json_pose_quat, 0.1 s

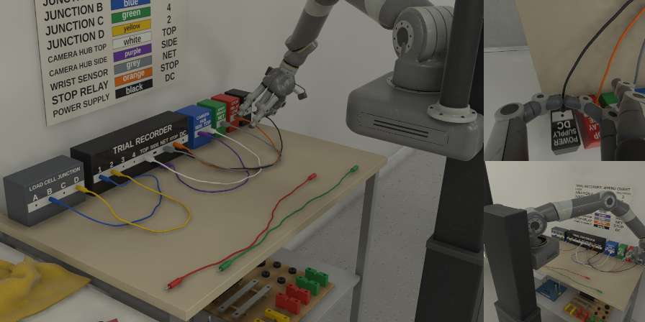R 708 -387 52, 38 14 -92, 4 98 17, 0, tips 0 -15 158, 30 94 177, 0 8 161, -30 94 176. Base. Camera -388 1323 761, 52 -76 -40, -82 -58 3
{"arm": {"position": [0.708, -0.387, 0.052], "rotation": [0.189, 0.037, 0.978, 0.079], "gripper": 0.000, "thumb": [0.000, -0.015, 0.158], "index": [0.030, 0.094, 0.177], "middle": [0.000, 0.008, 0.161], "ring": [-0.030, 0.094, 0.176]}, "base": [0.000, 0.000, 0.000]}

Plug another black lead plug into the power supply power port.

{"arm": {"position": [0.714, -0.389, 0.050], "rotation": [0.193, 0.039, 0.977, 0.077], "gripper": 0.001, "thumb": [0.000, -0.010, 0.156], "middle": [0.000, -0.001, 0.156], "ring": [-0.030, 0.094, 0.177]}}
